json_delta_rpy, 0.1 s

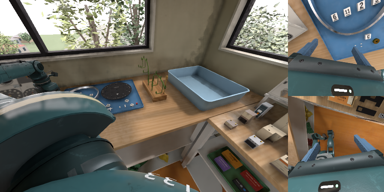R 349 -313 403, 0 0 -100, 0 -100 0, 110. L 36 764 96, 0 0 -100, 49 -87 0, 110. Base. Head 45 38. Camera 90 61 488, 56 56 -62, 71 -71 0

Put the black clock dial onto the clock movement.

{"base": {"forward": -0.8, "left": 2.9, "turn_left": -2.4}}
